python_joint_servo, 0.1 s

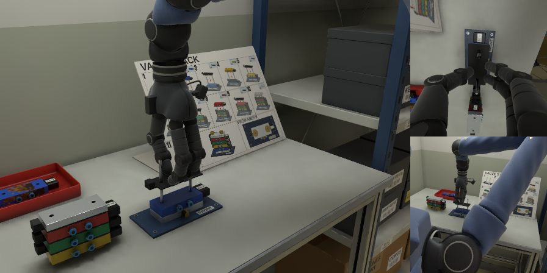R joints 142 31 -121 118 -69 37 2, 636 -135 103, 1 0 -100, -98 17 -1, 22, tips 0 -22 176, 15 22 178, -15 23 177. Torso joints 413. Base. Camera 152 331 427, 61 -71 -36, -76 -65 0
arm.servo_j([2.473, 0.539, -2.117, 2.058, -1.197, 0.640, 0.031])
arm.gripper.move(0.022)
arm.move_thumb(0.000, -0.022, 0.176)
arm.move_index(0.015, 0.022, 0.178)
arm.move_middle(-0.015, 0.023, 0.177)
torso.move(0.413)
base.move(0.000, 0.000, 0.000)

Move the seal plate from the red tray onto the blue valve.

arm.servo_j([2.449, 0.541, -2.134, 2.080, -1.166, 0.598, 0.053])
arm.gripper.move(0.007)
arm.move_thumb(0.000, -0.013, 0.173)
arm.move_index(0.015, 0.014, 0.176)
arm.move_middle(-0.015, 0.016, 0.175)
